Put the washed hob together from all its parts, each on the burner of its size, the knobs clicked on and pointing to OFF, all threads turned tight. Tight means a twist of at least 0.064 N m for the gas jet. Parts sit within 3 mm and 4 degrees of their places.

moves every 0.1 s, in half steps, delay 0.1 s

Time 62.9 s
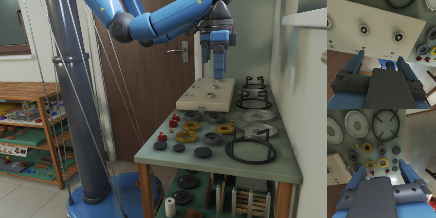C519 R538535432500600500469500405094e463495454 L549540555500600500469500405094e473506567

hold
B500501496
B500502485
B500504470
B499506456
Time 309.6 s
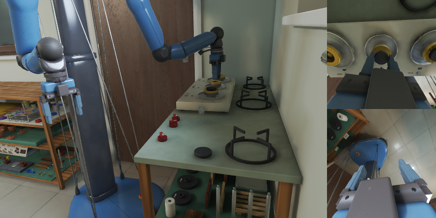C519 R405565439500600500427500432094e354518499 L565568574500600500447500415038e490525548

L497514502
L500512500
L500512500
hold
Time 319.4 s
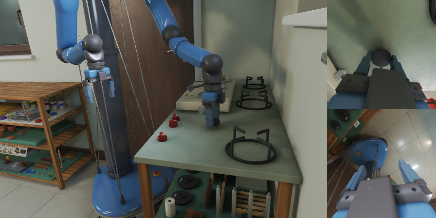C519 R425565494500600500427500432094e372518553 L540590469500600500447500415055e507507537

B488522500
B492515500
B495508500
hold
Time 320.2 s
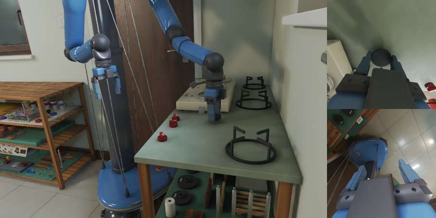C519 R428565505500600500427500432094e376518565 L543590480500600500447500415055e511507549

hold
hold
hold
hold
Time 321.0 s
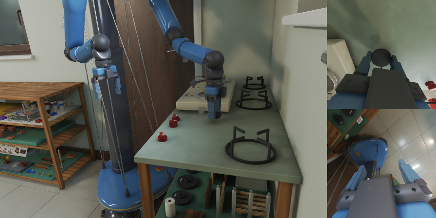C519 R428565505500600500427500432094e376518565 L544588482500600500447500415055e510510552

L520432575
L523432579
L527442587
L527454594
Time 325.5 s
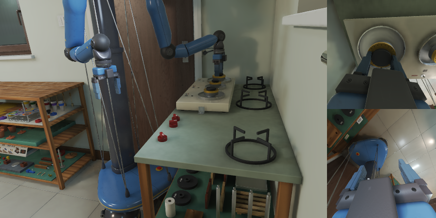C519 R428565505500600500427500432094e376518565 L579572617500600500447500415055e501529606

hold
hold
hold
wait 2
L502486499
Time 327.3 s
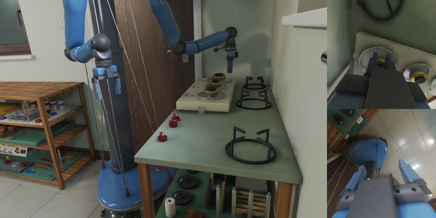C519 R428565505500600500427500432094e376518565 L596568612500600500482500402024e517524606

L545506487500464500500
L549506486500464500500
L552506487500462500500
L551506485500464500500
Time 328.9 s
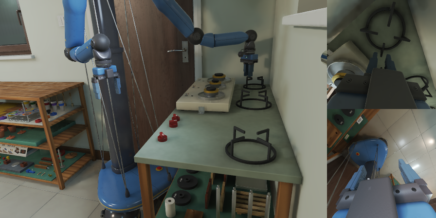C519 R428565505500600500427500432094e376518565 L621575605500600500546501411024e542510605

L502510499499502498500
L503524498499504498500
L503532500
L503532500
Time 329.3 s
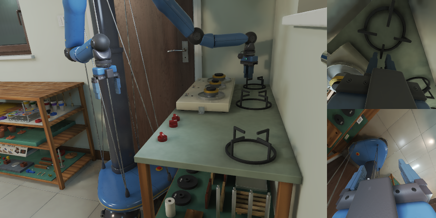C519 R428565505500600500427500432094e376518565 L622578605500600500544500410024e542510605

L500530500
L500524500
L500512500
hold
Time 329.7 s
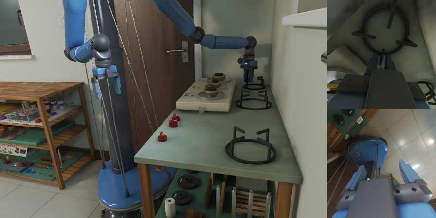C519 R428565505500600500427500432094e376518565 L622585605500600500544500410024e544509605

hold
L497500500500500500476
hold
hold
hold
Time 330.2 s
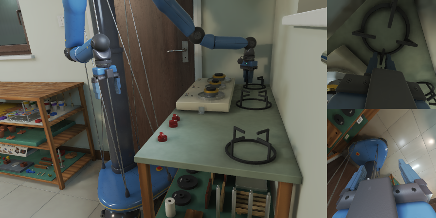C519 R428565505500600500427500432094e376518565 L622585605500600500544500410024e543509605

hold
hold
hold
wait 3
R500494500 L500494500
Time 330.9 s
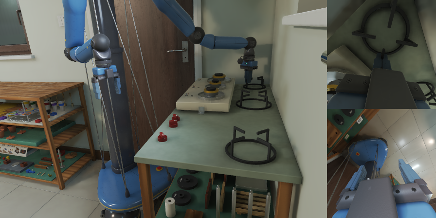C519 R428565505500600500427500432094e376518565 L622585605500600500544500410005e543509605

R500482500e500482500 L500480500e503480500
R500466500e500462500 L503464500e503462500
R498458501e500456500 L503452500e500456500
R497458500e500460500 L498454501e497462500
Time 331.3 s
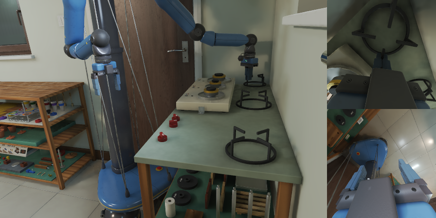C519 R429560505500600500427500432094e376514565 L622579605500600500544500410005e544505605

R497464500e500462500 L498460501e497464500
R500480500e500476500 L500478500e500476500
hold
R500500500
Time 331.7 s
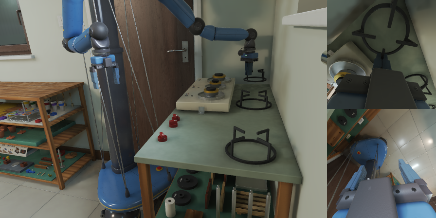C519 R428554505500600500427500432094e376506565 L622573605500600500544500410005e544497605

L500496500
hold
hold
L492494496
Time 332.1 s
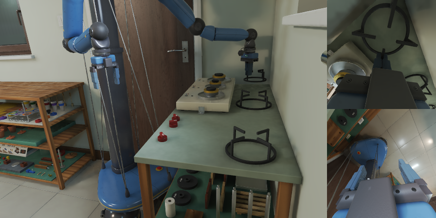C519 R428554505500600500427500432094e376507565 L622573605500600500544500410005e544497605

L480490490
L462482478
L439474468
L423468459
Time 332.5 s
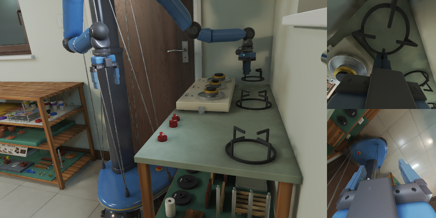C519 R429554505500600500427500432094e376507565 L616571602500600500544500410005e538502604

L415464455
L411462453
L411464453
L411466453
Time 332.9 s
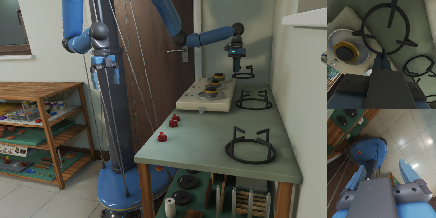C519 R428554505500600500427500432094e376507565 L594562590501600500544500410005e515513600

L410468452
L410472452
L407476451
L409482453
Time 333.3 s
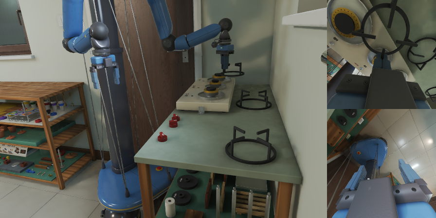C519 R428554505500600500427500432094e376507565 L577557581501600500544500410005e503517600

L411490453
L422496458
L434500464
L453504473
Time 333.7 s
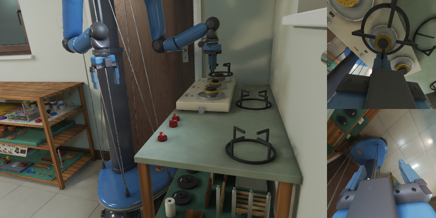C519 R428554505500600500427500432094e376507565 L557555571500600500544500410005e487519603

L467510482
L480512490
L491510494
L498506497
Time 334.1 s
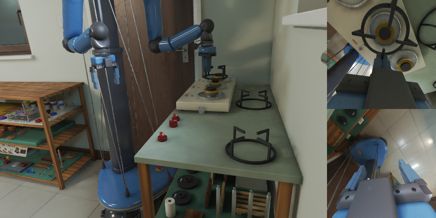C519 R428554505500600500427500432094e376507565 L552557568500600500544500410005e484519605

hold
L500500500
hold
hold
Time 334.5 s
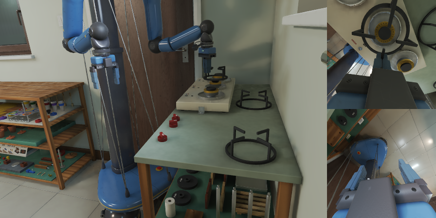C519 R428554505500600500427500432094e376507565 L552558568500600500544500410005e484519605

L500502500
L500512500
L500524500
L501530502
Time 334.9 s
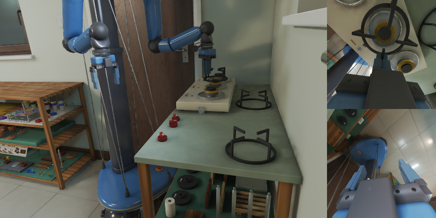C519 R428554505500600500427500432094e376507565 L552560568500600500544500410005e483519605

L501530502
L498526501
L500518500
L500514500
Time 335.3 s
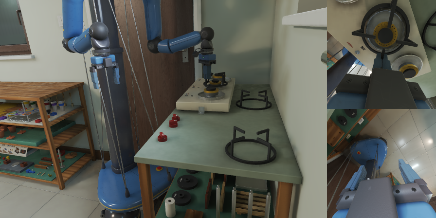C519 R428554505500600500427500432094e376507565 L552567568500600500544500410005e482519606

L500510500
L500510500
L500506500
hold
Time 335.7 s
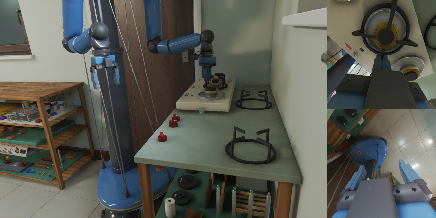C519 R428554505500600500427500432094e376507565 L552570568500600500544500410005e482519606

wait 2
L500502500
L500506500
L500508500
L500508500500500500512
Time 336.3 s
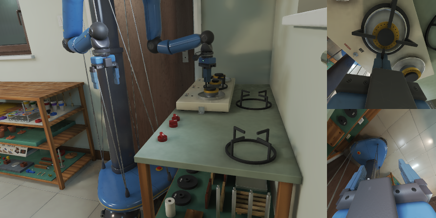C519 R428554505500600500427500432094e376507565 L552571568500600500544500410005e482519606

L500504500
hold
hold
hold
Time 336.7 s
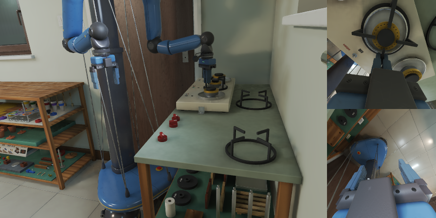C519 R428554505500600500427500432094e376507565 L552572568500600500544500410015e482519606

hold
hold
hold
L500486500
L500472500
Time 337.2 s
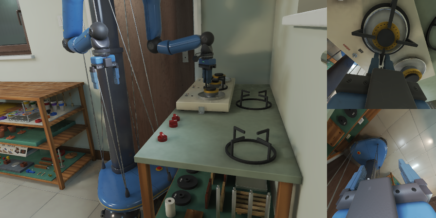C519 R428554505500600500427500432094e376507565 L552572568500600500544500410017e482519606

L505458494
L514448485500500500506
L528460467
L542482449
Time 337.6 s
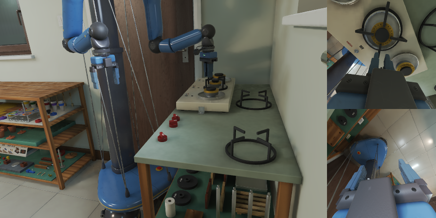C519 R428554505500600500427500432094e376507565 L555562564500600500544499410023e487519603

L554494435
L563498424
L564504421
L563508420
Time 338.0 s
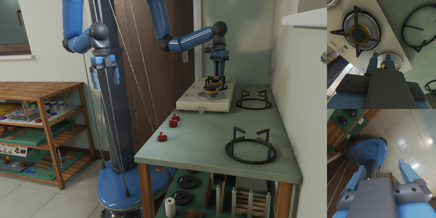C519 R428554505500600500427500432094e376507565 L568562548500600500544500410023e503516592

L558516420
L553524419
L550530419
L545532423
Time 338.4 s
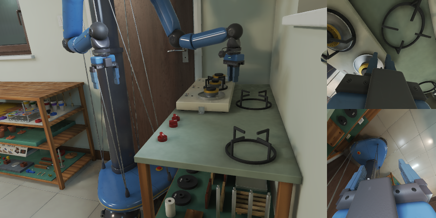C519 R428554505500600500427500432094e376507565 L579566532500600500544500410023e514511582

L533532436
L523530453
L513526473
L503520490
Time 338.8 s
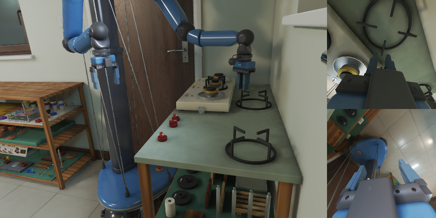C519 R428554505500600500427500432094e376507565 L586573519500600500544500410023e525502571

L500510500
hold
hold
L500500500
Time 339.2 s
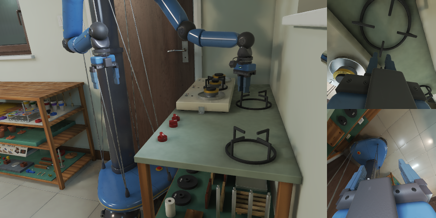C519 R428554505500600500427500432094e376507565 L586575519500600500544500410023e526501570

L500502500
L498512501500502500500
L497522502500504500500
L497530502
L498532501
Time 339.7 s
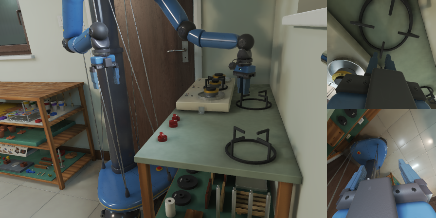C519 R428554505500600500427500432094e376507565 L586577519500600500543500410023e526501570

L500530500
L500524500
L500514500
hold
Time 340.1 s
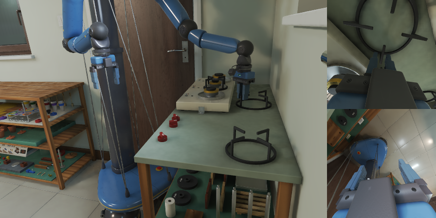C519 R428554505500600500427500432094e376507565 L586585519500600500542500409023e528499568

hold
L498498501500502500476
hold
L500500500
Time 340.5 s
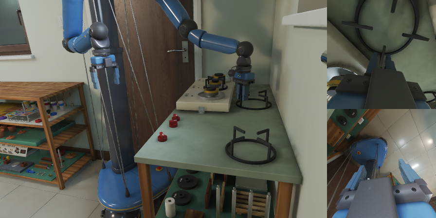C519 R428554505500600500427500432094e376507565 L586585520500600500542500409023e528499568

hold
hold
hold
hold
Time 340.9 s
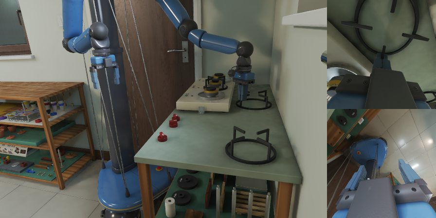C519 R428554505500600500427500432094e376507565 L586585519500600500542500409005e528499568

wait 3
L501484502
L499466506
L498438514
L493416528
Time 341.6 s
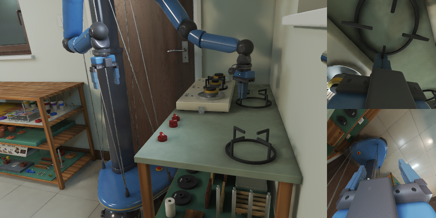C519 R429554505500600500427500432094e376507565 L586581520499600499542500409005e527501570

L490404540
L485404553502500499500
L483420572502498499500
L479442587
